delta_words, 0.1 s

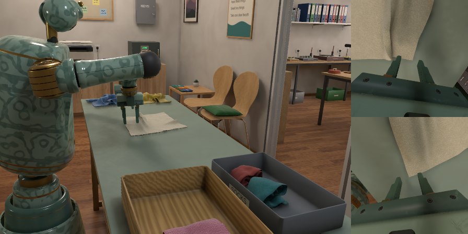R -186 401 1327, 4 100 2, 97 -5 24, 43. L -240 404 1576, 6 100 2, -97 6 -24, 44. Base. Camera 469, 1 28 96, 100 -2 0

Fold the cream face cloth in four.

R right 1 near 1 tipaway 0 L right 0 tipaway 0 B500500500
